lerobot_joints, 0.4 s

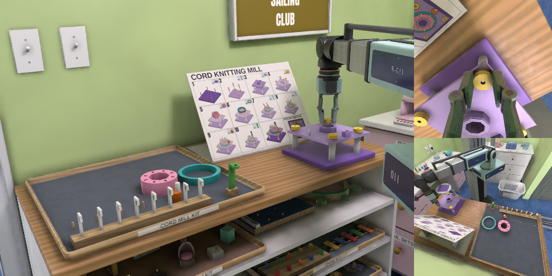R joints 84 92 100 100 0 -92 10, 114 -656 98, 0 0 -100, -100 7 0, 26. Torso joints 615. Base. Camera 471 619 421, 3 -96 -28, -100 -2 -5
{"j1.pos": 84.4, "j2.pos": 91.8, "j3.pos": 100.1, "j4.pos": 100.1, "j5.pos": 0.1, "j6.pos": -92.0, "j7.pos": 9.8, "grip.pos": 27, "t1.pos": 614.6, "forward.pos": 0.0, "left.pos": 0.0, "turn_left.pos": 0.0}

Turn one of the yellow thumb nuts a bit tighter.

{"j1.pos": 84.4, "j2.pos": 91.4, "j3.pos": 99.7, "j4.pos": 99.7, "j5.pos": 0.2, "j6.pos": -91.5, "j7.pos": 41.3, "grip.pos": 0, "t1.pos": 614.2, "forward.pos": 0.0, "left.pos": 0.0, "turn_left.pos": 0.0}
